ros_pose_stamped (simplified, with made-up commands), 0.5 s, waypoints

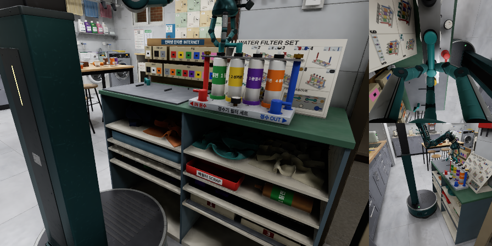R 401 -297 1003, 0 -1 -100, -85 53 0, 19, tips 0 -16 153, 17 10 153, -16 9 152. Base. Camera -370 -635 983, 79 51 -35, 55 -83 2
pose: {position: {x: 0.4012, y: -0.2966, z: 1.0035}, orientation: {x: 0.486, y: -0.874, z: 0.003, w: 0.001}}
gripper: {position: 0.0192}
thumb: {thumb_x: 0.0000, thumb_y: -0.0158, thumb_z: 0.1527}
index: {index_x: 0.0168, index_y: 0.0097, index_z: 0.1528}
middle: {middle_x: -0.0161, middle_y: 0.0093, middle_z: 0.1522}
base: {forward: 0.0000, left: 0.0000, turn_left: 0.000}

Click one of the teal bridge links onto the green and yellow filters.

pose: {position: {x: 0.4011, y: -0.2986, z: 1.0231}, orientation: {x: 0.503, y: -0.864, z: 0.003, w: 0.001}}
gripper: {position: 0.0271}
thumb: {thumb_x: 0.0000, thumb_y: -0.0214, thumb_z: 0.1527}
index: {index_x: 0.0185, index_y: 0.0108, index_z: 0.1523}
middle: {middle_x: -0.0184, middle_y: 0.0109, middle_z: 0.1522}
